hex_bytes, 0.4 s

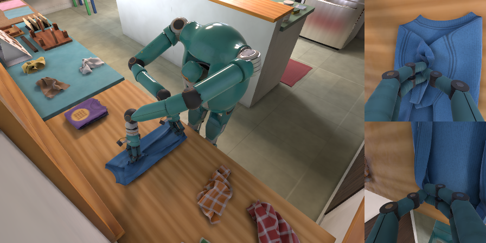R -14 943 758, 36 86 -35, -60 50 62, 0, tips 0 -6 142, 12 6 144, -12 5 144. L -254 945 593, -8 90 -42, -69 26 67, 0, tips 0 3 142, 12 -6 145, -12 -5 144. Base. Camera 1761, 0 74 67, 100 0 0

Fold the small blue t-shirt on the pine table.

7F580A7F37C28137F7FFF80080080080080080080080080081D8707D37F482E7EFFFF800800800800800800800800800800800800
